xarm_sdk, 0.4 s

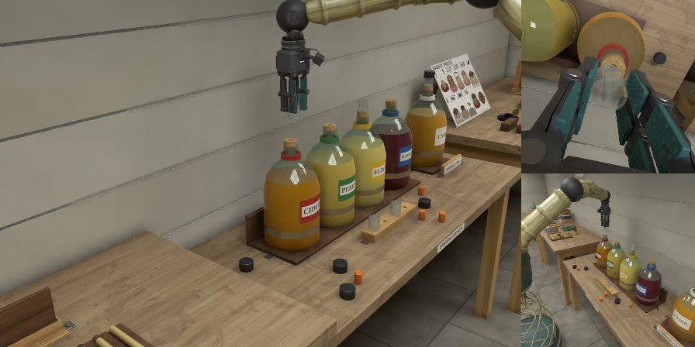R 834 91 428, 0 0 -100, -9 100 0, 30. Base. Camera -132 1107 770, 69 -63 -36, -68 -73 -3
arm.set_servo_cartesian([833.5, 90.9, 427.7, -180.0, -0.1, -175.0])
arm.set_gripper_position(230)
base.move(0.0, 0.0, 0.0)

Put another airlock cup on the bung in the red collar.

arm.set_servo_cartesian([839.3, 100.4, 420.5, -180.1, 0.3, -175.1])
arm.set_gripper_position(195)
